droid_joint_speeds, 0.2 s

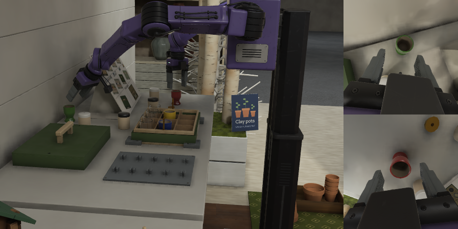R joints 135 87 19 134 -83 -82 -62, 336 -319 88, 0 1 -100, 72 69 1, 73. L joints 95 16 53 69 -96 -27 51, 700 46 111, 58 -30 -76, -46 -89 0, 60. Torso joints 832. Base. Camera 174 1701 533, 9 -96 -28, -100 -10 2

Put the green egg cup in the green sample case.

[0.00, 0.03, -0.02, 0.01, -0.03, -0.01, 0.00, 0.22, -0.36, -0.31, 0.23, -0.62, -0.07, 0.07, -0.20, 0.36, 0.006, 0.000, 0.000, 0.00]
